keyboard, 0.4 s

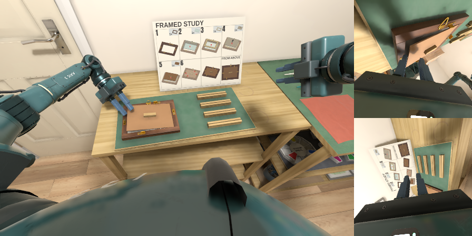R 280 246 347, -15 68 72, 12 74 -66, 18. L -200 460 416, 59 65 -48, 78 -62 12, 30. Base. Head 13 51. Camera 518, 0 78 63, 100 0 0

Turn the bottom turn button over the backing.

L> d1 r25 s10 i2 q2 x1
